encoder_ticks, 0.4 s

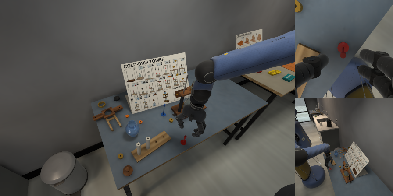R joints 117 54 -135 135 -63 -4 -64, 518 -319 136, -1 0 -100, -67 -74 1, 52, tips 0 -38 177, 15 36 178, -15 37 178. Torso joints 673. Base. Head -10 43. Camera 137 -21 774, 72 -13 -69, -18 -98 0
3376,2660,510,3584,1327,1999,1324,52,0,-38,177,15,36,178,-15,37,178,673,0,0,2048,1932,2538

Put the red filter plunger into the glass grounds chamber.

3315,2674,545,3577,1317,1963,1315,52,0,-38,177,15,37,178,-15,37,178,673,0,0,2048,1932,2538
